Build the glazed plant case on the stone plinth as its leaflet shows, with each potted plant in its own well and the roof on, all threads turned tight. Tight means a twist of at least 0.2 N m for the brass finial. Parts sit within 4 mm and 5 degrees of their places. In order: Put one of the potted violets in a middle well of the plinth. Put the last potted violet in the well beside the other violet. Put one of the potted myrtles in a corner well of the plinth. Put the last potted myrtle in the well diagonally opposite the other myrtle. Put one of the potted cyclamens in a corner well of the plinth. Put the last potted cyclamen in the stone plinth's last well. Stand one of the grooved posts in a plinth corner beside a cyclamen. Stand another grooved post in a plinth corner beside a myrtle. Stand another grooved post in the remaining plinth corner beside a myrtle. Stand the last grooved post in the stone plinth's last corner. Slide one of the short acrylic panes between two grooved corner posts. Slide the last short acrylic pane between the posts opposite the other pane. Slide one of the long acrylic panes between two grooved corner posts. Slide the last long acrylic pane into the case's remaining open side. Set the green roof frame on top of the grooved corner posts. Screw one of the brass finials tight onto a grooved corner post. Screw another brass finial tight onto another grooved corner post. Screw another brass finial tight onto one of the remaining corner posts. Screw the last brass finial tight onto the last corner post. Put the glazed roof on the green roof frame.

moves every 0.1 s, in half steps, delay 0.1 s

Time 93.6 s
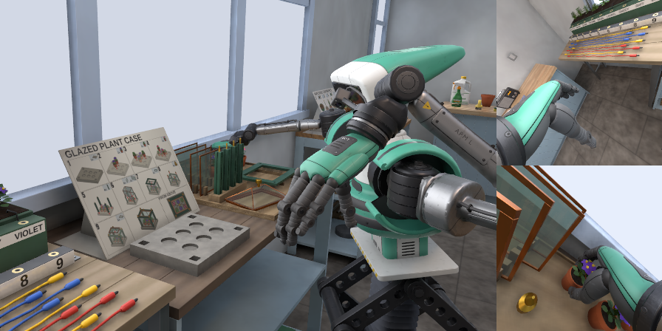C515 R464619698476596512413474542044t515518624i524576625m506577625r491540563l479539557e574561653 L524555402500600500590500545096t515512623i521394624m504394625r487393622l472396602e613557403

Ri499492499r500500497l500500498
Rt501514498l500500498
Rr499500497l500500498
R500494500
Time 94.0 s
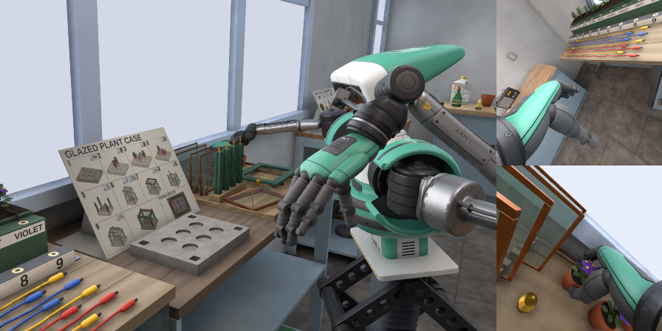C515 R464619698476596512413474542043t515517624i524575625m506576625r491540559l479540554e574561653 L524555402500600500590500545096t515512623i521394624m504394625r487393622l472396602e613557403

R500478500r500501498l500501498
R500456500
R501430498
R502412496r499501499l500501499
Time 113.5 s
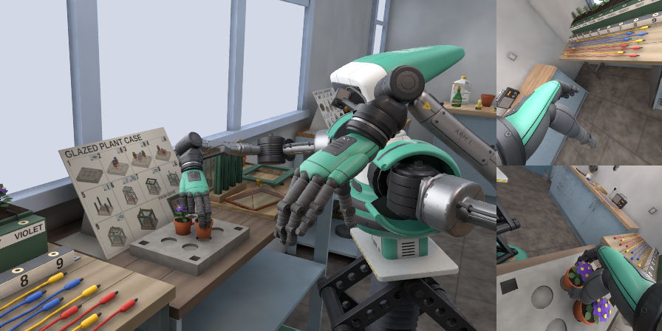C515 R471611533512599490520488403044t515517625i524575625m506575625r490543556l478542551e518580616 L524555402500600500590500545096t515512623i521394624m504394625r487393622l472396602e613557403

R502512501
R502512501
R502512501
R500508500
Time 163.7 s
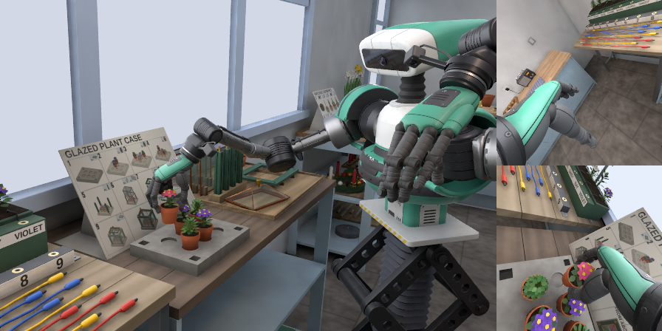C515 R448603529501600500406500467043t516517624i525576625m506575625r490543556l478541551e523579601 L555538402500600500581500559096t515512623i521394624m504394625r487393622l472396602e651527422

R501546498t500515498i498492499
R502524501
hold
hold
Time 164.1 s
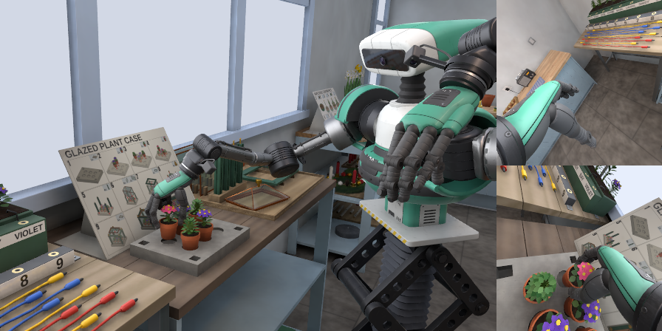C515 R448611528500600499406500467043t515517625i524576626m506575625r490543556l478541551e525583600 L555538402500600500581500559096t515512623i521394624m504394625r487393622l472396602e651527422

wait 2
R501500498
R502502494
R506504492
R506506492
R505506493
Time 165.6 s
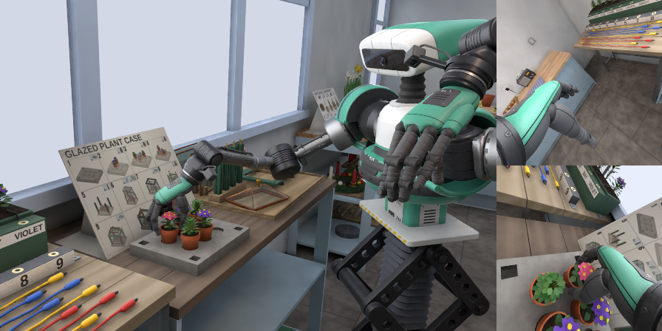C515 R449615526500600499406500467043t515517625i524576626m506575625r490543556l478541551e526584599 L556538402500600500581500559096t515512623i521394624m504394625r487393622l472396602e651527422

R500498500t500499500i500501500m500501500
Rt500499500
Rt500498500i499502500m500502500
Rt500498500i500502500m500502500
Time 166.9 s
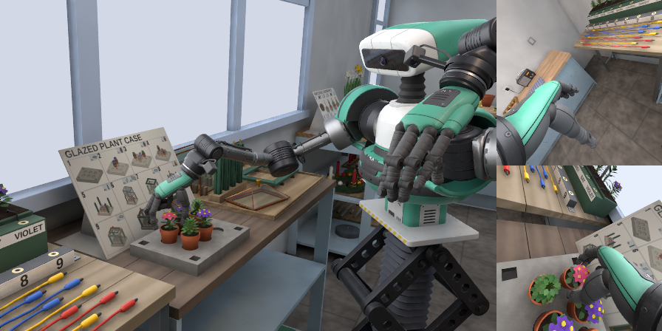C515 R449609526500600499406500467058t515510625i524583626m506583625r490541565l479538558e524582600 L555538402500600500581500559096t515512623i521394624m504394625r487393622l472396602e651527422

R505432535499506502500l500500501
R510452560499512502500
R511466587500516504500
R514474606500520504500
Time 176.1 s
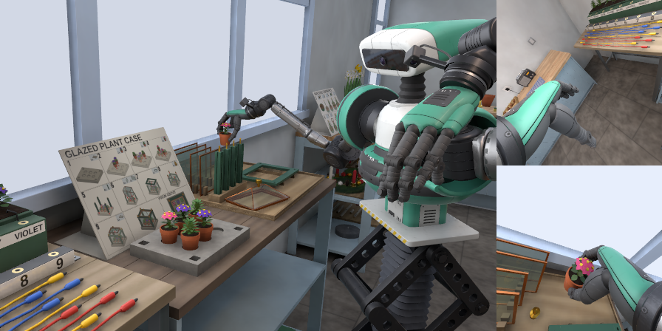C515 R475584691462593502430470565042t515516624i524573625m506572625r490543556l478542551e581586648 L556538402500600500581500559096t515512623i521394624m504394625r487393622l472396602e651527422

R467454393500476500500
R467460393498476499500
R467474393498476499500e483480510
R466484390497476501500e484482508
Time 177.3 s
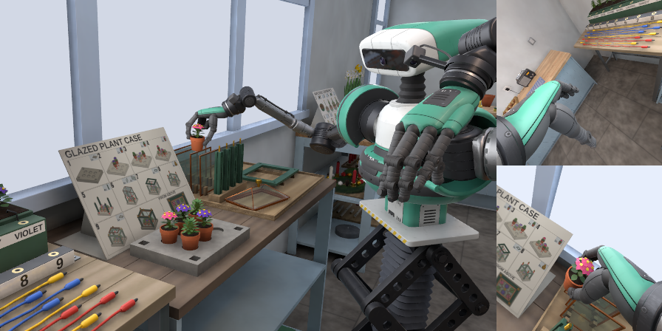C515 R454576624467593483407471524042t515516625i524574626m506572625r490543556l478542551e567574652 L555538402500600500581500559096t515512623i521394624m504394625r487393622l472396602e651527422

R498520386499474502500
R515522387497476501500
R530520391497478501500
R540520393497478501500
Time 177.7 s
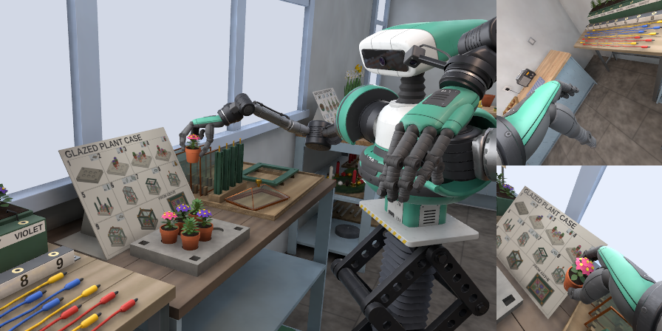C515 R455580601470593478405471508042t515516625i524574626m506572625r490543556l478542551e562572651 L555538402500600500581500559096t515512623i521394624m504394625r487393622l472396602e651528422

R546520394500478500500i498491498m500494499
R548520394500478500500
R548520394500478500500
R548524396498476499500
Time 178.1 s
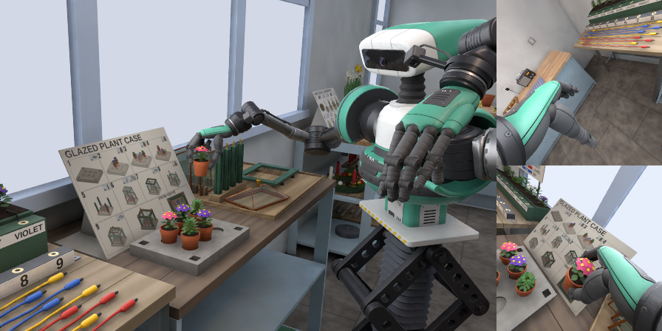C515 R464584580473593474405470494042t516516625i523573625m506572625r490543556l478542551e560576648 L555538402500600500581500559096t515512623i521394624m504394625r487393622l472396602e651528422

R544532399498478499500
R542546405498480499500
R539564412500482500500
R536576424500484500500
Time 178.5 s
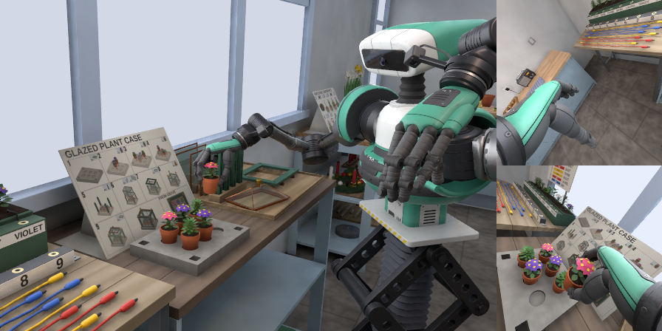C515 R473592560477593470407470480042t516516625i523573625m506572625r490543556l478542551e557583643 L555538402500600500581500559096t515512623i521394624m504394625r487393622l472396602e651528422

R529578441500486500500
R520572456498490499500
R510560476
R504546491
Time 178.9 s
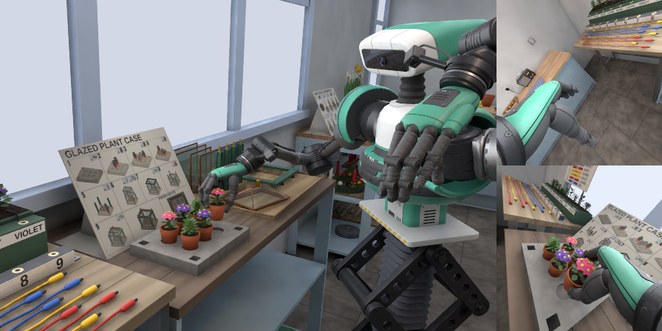C515 R478607548480592468409471472042t516516625i523573625m506572625r490543556l478542551e559591637 L555538402500600500581500559096t515512623i521394624m504394625r487393622l472396602e651528422

R503524499
R502508501
hold
hold
hold
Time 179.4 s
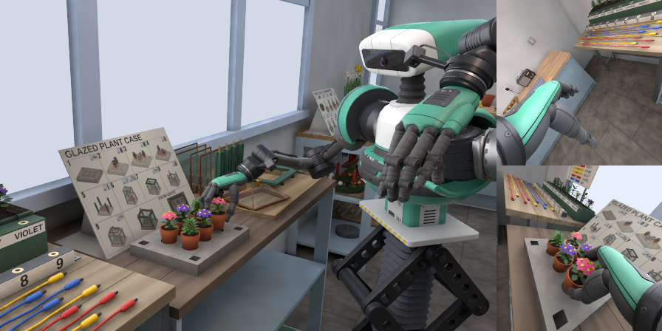C515 R479611547480592467409471472042t516516625i523573625m506572625r490543556l478542551e562593636 L555538402500600500581500559096t515512623i521394624m504394625r487393622l472396602e651528422

R499502502
R499506502
R499510502
R500512500t500516497i500491498m500495499
R500512500
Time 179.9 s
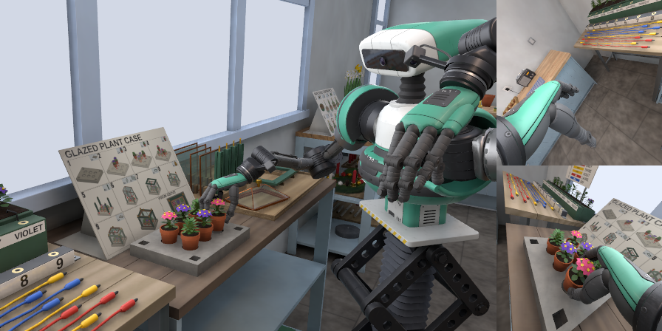C515 R478613548480592467409471472042t516516625i523573625m506572625r490543556l478542551e562593637 L555538402500600500581500559096t515512623i521394624m504394625r487393622l472396602e651528422

R500512500
R502510501
R502506501
hold
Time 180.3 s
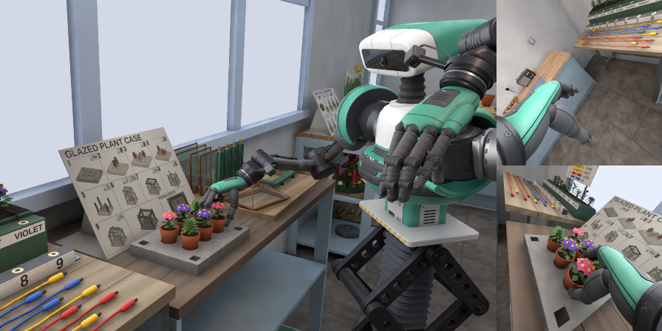C515 R479615548480592467408471472042t514516624i525573625m506572626r490543556l478542551e563594636 L555538402500600500581500559096t515512623i521394624m504394625r487393622l472396602e651528422

hold
R500498500t501510499i499494499m500496499
R500496500t500502500i500499500m500499500
Rt500499500i500501500m500501500
Rt500499500i500502500m500502500
Rt500499500i500502500m500502500
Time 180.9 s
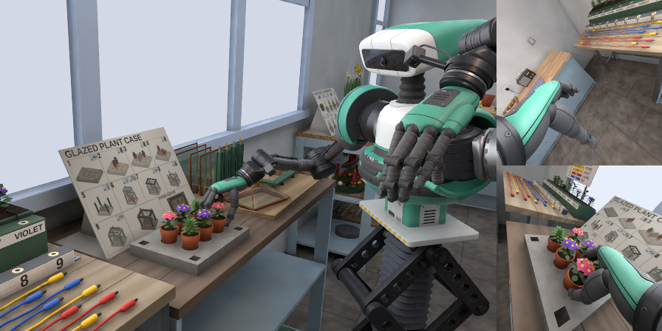C515 R479615548480592467408471472045t514514625i525574625m506573626r490543556l478542551e563594636 L555538402500600500581500559096t515512623i521394624m504394625r487393622l472396602e651528422

Rt500498500i500502500m500503500
Rt500494500i500507500m500509500r500499502l500499501
Rt500496500i499507500r500499504l501497503
Rt501499500r500499503l500498505
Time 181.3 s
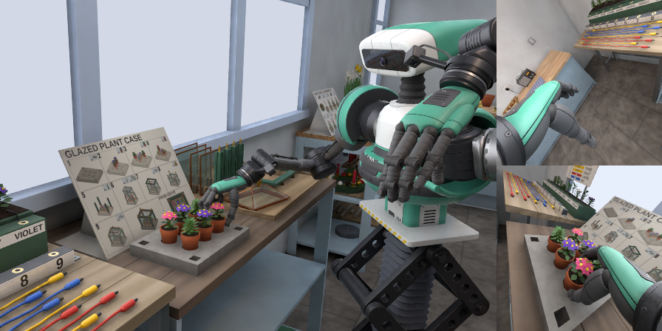C515 R479615548480592467409471472052t514511625i525578625m507578626r490542557l478541551e563594636 L555538402500600500581500559096t515512623i521394624m504394625r487393622l472396602e651528422

Rr500499506l500499503
R500488500l500500502
R500470500r500499505l501500502
R500444500r500500502
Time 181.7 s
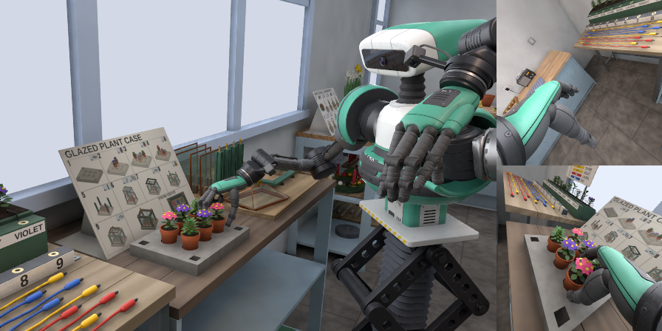C515 R479614548480592467408471472058t515510625i524583625m507583626r490540563l478539556e563593636 L555538402500600500581500559096t515512623i521394624m504394625r487393622l472396602e651528422

R500422500r500500501l500500502
R499408502l500500502e464474502
R498406504e461472501
R498414516501504498500e466470503
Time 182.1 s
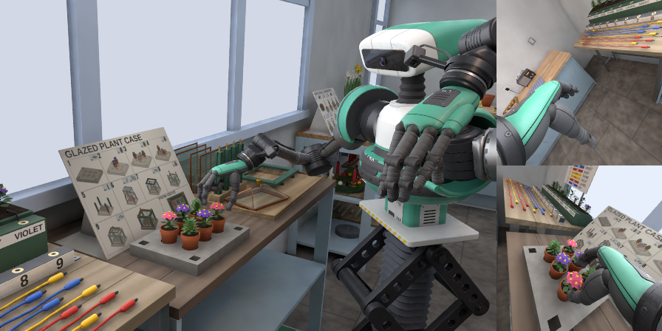C515 R478601548480592467409470472058t515510625i524583625m507583626r490540566l478539558e558590637 L555538402500600500581500559096t515512623i521394624m504394625r487393622l472396602e651528422

R498428536504510495500l500500501
R497444559506518492500
R495454585506526490500
R493460599509530489500
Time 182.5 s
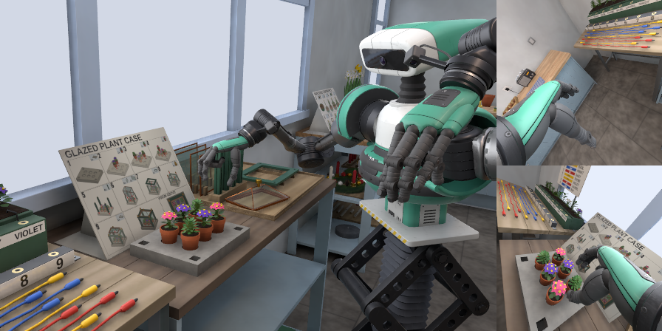C515 R478586554481594471406474478058t515510625i524583625m507583626r490540566l478539559e553584639 L555538402500600500581500559096t515512623i521394624m504394625r487393622l472396602e651527422

R493460605510530487500
R492460607511530485500
R492460607511532485500
R491462609510532487500
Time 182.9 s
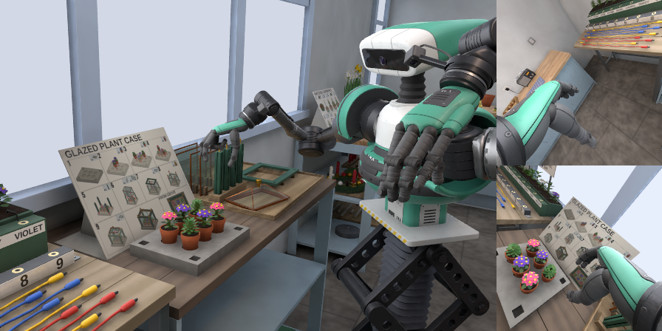C515 R477578575484597480402483496058t515510625i524583625m507583626r490540566l478539560e555576646 L556538402500600500581500559096t515512623i521394624m504394625r487393622l472396602e651527422

R491462609510532487500
R491462609511532485500
R492460607512532486500
R490460606512532488500
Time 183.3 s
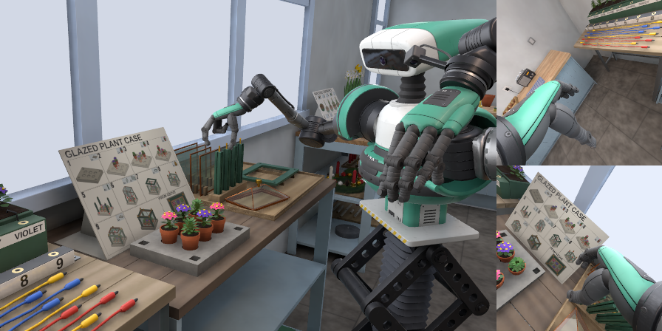C515 R476570597490599489402492517058t515510625i524583625m507583626r490540566l478539560e557567651 L556538402500600500581500559096t515512623i521394624m504394625r487393622l472396602e651527422

R492462603510530487500
R493474590509526489500
R495490569508520492500
R498516547507514494500
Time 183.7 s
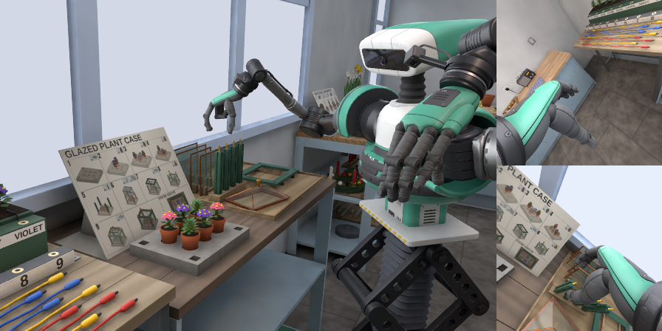C515 R474563618497600497407499536058t515510625i524583625m507583626r490540566l478539560e558560653 L555538402500600500581500559096t515512623i521394624m504394625r487393622l472396602e651527422

R498542525503508497500
R500556511
R499552502
R499534502
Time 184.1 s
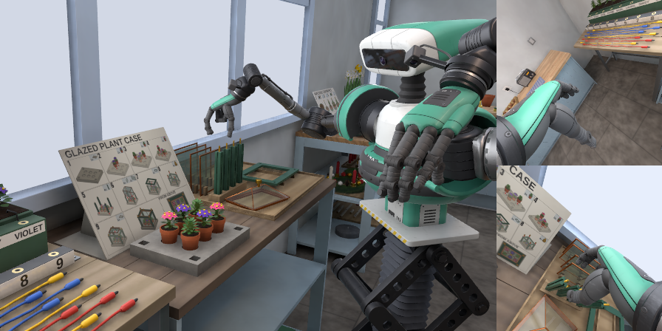C515 R474570624500600499410500543058t515510625i524583625m507583626r490540566l478539560e560562654 L556538402500600500581500559096t515512623i521394624m504394625r487393622l472396602e651527422

R500516500
hold
hold
hold
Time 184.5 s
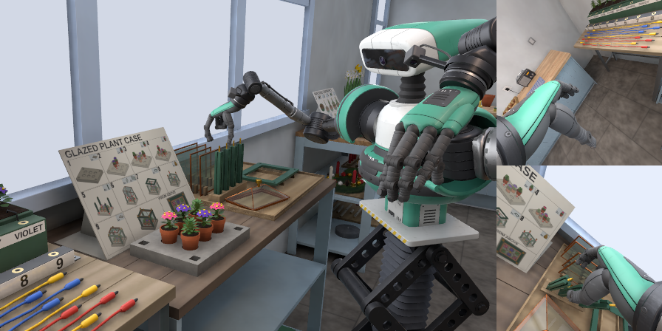C515 R474575625500600499410500543058t515510625i524583625m507583626r490540566l478539560e562565653 L555538402500600500581500559096t515512623i521394624m504394625r487393622l472396602e651527422

hold
Rt500505500i500494500m500494500
Rt500511500i500489500m500489500
Rt500504500i500498500m500498499
Ri500499500m500498500
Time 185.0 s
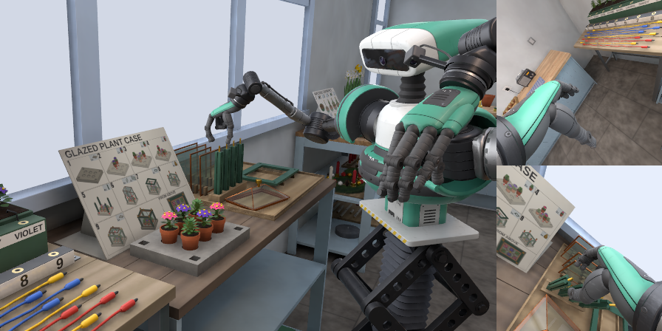C515 R474575625500600499410500543043t515517625i524575625m507576626r490540566l478539560e562565653 L555538402500600500581500559096t515512623i521394624m504394625r487393622l472396602e651527422

Rt500503500i500497500m500497500
hold
Rt500501500i500499500m500499500
Rt500506499i500497500m500496499l501500499
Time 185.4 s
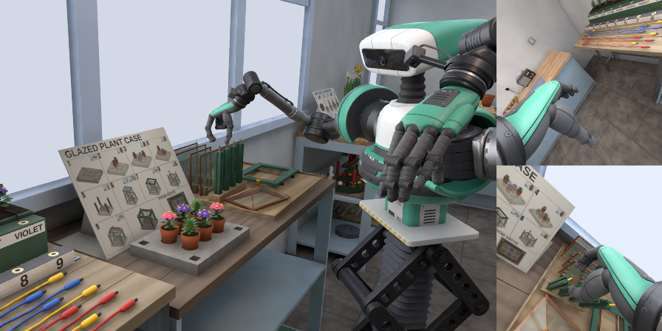C515 R474575625500600499410500543039t515519625i524573625m506573626r490540566l478539560e562565653 L555538402500600500581500559096t515512623i521394624m504394625r487393622l472396602e651527422

R500506500t500502500i500499500m500499500l501500500
R499520502t500505499i500498499m500497499
R499536502t500499500i500501500m500501500
R499546502i500501500
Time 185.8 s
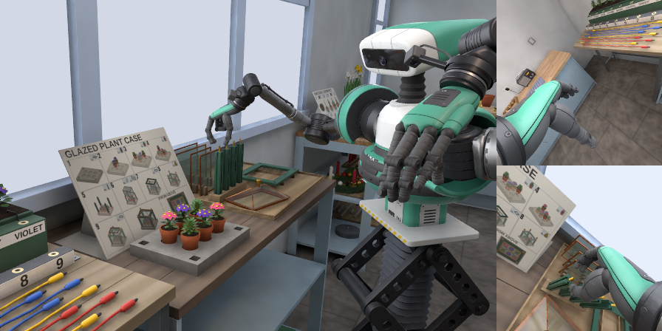C515 R474577625500600499410500543033t515523624i524571625m506571625r490540566l479539559e562566653 L556538402500600500581500559096t515512623i521394624m504394625r487393622l472396602e651527422

R497550501
R499552502
R500546500
R500536500
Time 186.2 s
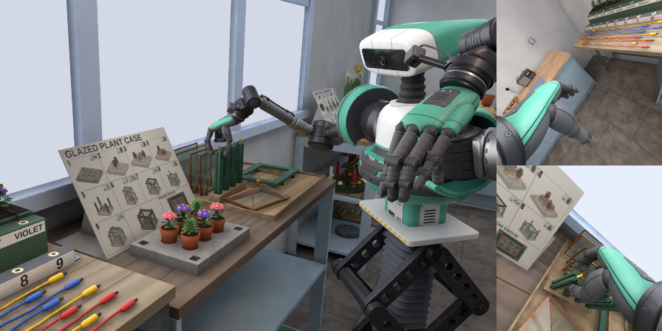C515 R474587625500600499410500543036t515522624i524572625m507572625r490540566l479539559e565572652 L555538402500600500581500559096t515512623i521394624m504394625r487393622l472396602e651527422

R500522500e508502501
Re505494504
hold
hold
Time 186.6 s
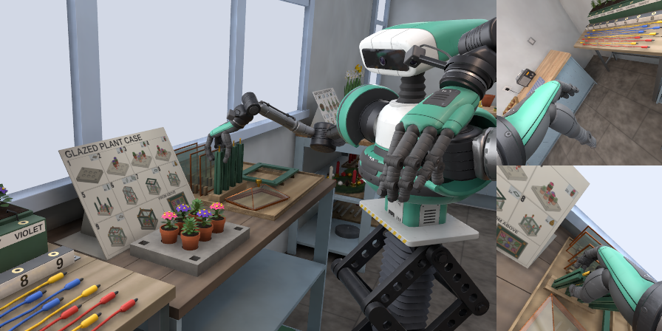C515 R474591625500600499410500543036t515522624i524572625m507572625r490540566l479539559e567574652 L555538402500600500581500559096t515512623i521394624m504394625r487393622l472396602e651527422

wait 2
Rt500505500i500496500m500495500
hold
Ri500496500m500495500
Rt500504500i500496500m500495500
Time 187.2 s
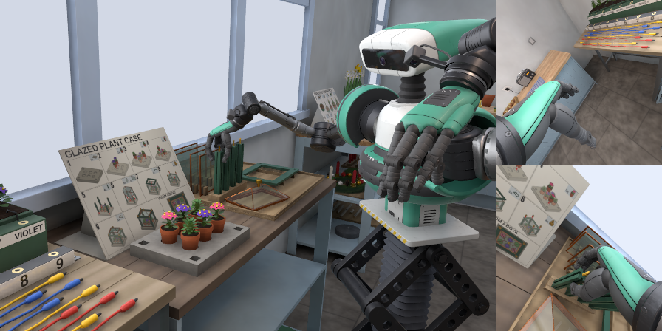C515 R474591625500600499410500543028t515526624i524569625m506568625r490540566l479539559e567573652 L555538402500600500581500559096t515512623i521394624m504394625r487393622l472396602e651527422

Ri500496500m500495500
Rt500504500i500496500m500495500
Rt500504500i500496500m500495500
Rt499499500i500496500m500501500
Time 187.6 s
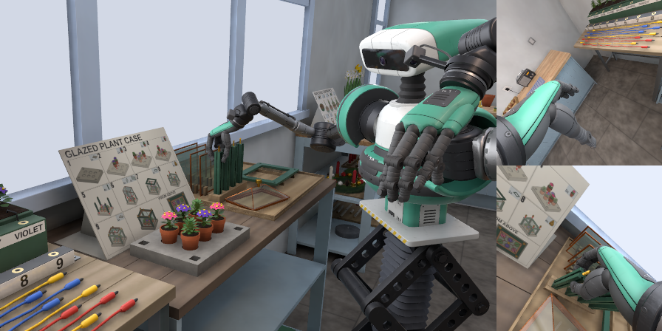C515 R474591625500600499410500543020t516529624i524564625m507563626r490540566l479539559e567573652 L555538402500600500581500559096t515512623i521394624m504394625r487393622l472396602e651527422

Ri500495500m500501500
Rt500506499i500499500m500497499
Rt502514497i499498499m499493498r500500498l500501498
Rt502519495i499496498m499491497r500500497l500500497
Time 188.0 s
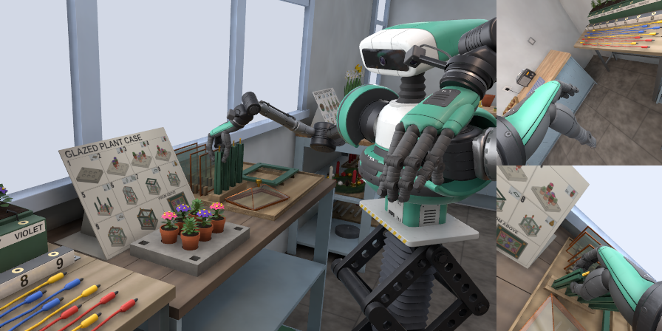C515 R474591625500600499410500543019t515528625i524562626m507562626r490540566l479539559e567573652 L555538402500600500581500559096t515512623i521394624m504394625r487393622l472396602e651527422

Ri499493498r500500497
Rm500490496r500500497l501500498
Rr500500497l501501498
Rr500500497l501501498
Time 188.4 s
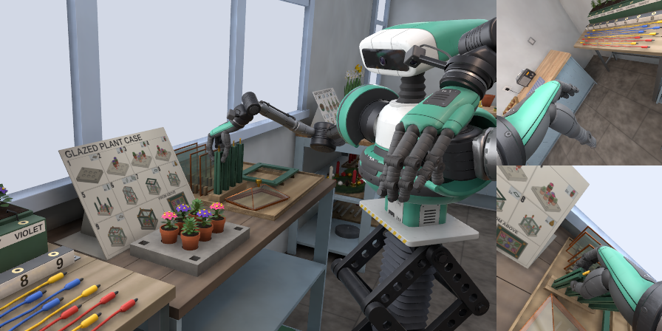C515 R474591625500600499410500543017t516530624i524562625m506562626r490540562l479539556e567573652 L555538402500600500581500559096t515512623i521394624m504394625r487393622l472396602e651527422

Rr500500497l500500498
R500496500
R500480500r500501498l500500498
R500460500
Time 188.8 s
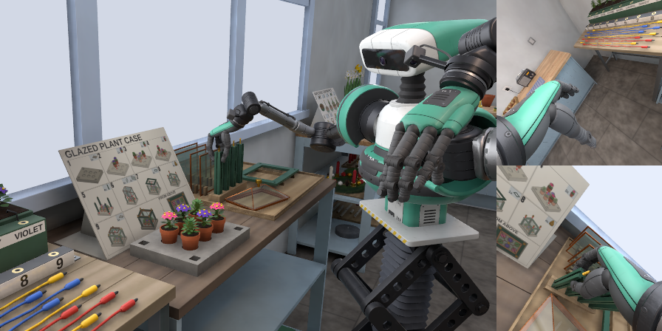C515 R474591625500600499410500543017t516530624i524562625m507562626r490540559l479540553e567573652 L555538402500600500581500559096t515512623i521394624m504394625r487393622l472396602e651527422

R498436499
R498424495r499501498l500501499
R491430485
R484450472
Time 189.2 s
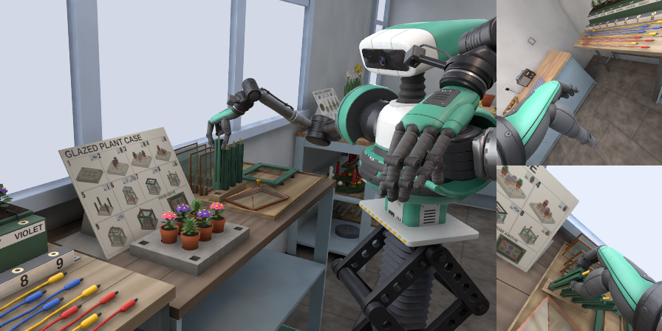C515 R473578624500600499410500543017t516530624i524562625m507562626r490541557l479541552e563568653 L555538402500600500581500559096t515512623i521394624m504394625r487393622l472396602e651527422

R470476453499500497500r500502499l500501499e448478485
R460492436
R448502418498502499500
R443504407499502502500
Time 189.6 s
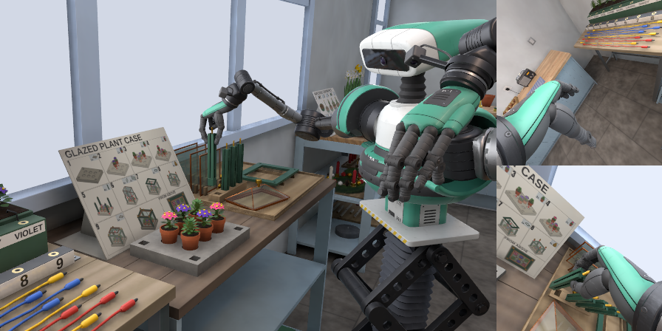C515 R467574614501600499410501543017t516530624i524562625m507562626r490543556l478542551e553563650 L556538402500600500581500559096t515512623i521394624m504394625r487393622l472396602e651527422

R441506402
R443506403
R445506403
R448508402
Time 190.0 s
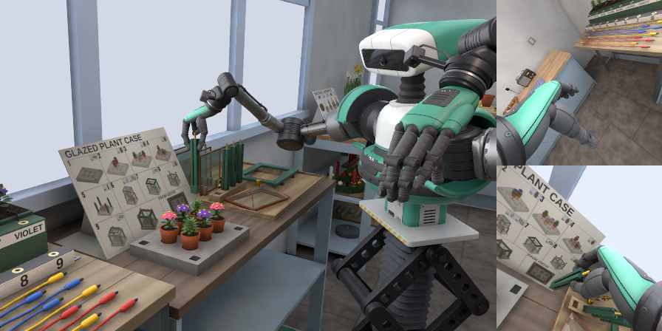C515 R455575595501600499410501543017t516530624i524562625m507562626r490543556l478542551e535569635 L555538402500600500581500559096t515512623i521394624m504394625r487393622l472396602e651527422

R451508399499502502500
R455510399
R461510397
R466510395
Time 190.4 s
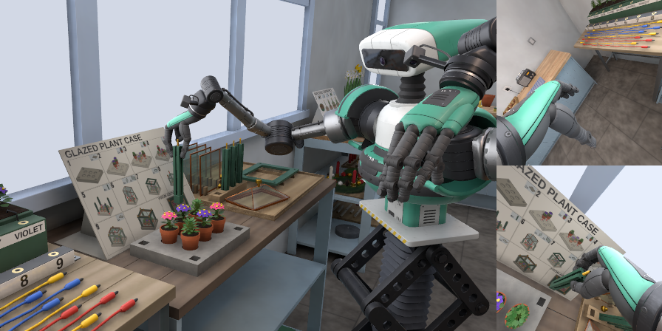C515 R445577574501600499410501544017t516530624i524562625m507562626r490543556l478542551e524569617 L555538402500600500581500559096t515512623i521394624m504394625r487393622l472396602e651527422

R471510393
R474510392499502502500
R476512390e480478414
R478510391e484472413
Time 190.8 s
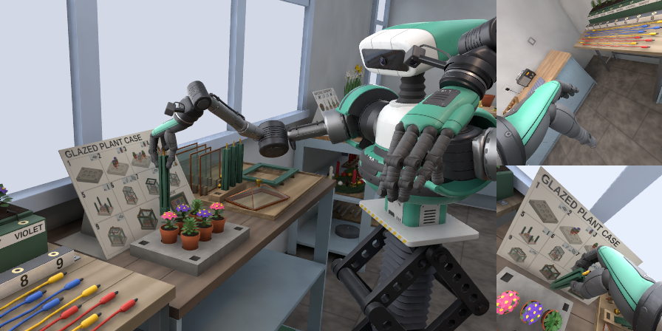C515 R439579553501600499411501545017t516530624i524562625m507562626r490543556l478542551e517566600 L555538402500600500581500559096t515512623i521394624m504394625r487393622l472396602e651527422

R480510392
R481510395
R483510406499502502500
R487508423
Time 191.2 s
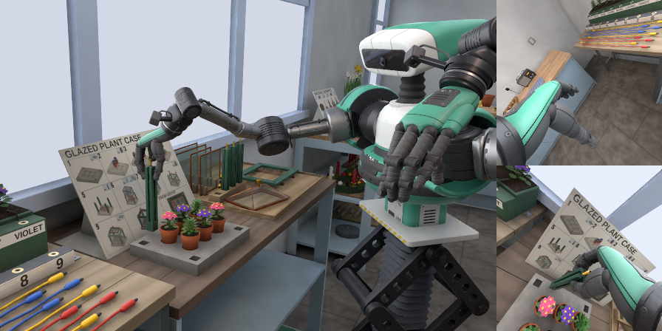C515 R435581531501600500411501545017t516530624i524562625m507562626r490543556l478542551e515560581 L555538402500600500581500559096t515512623i521394624m504394625r487393622l472396602e651527422

R491508449
R494510472
R498508490
R498502499
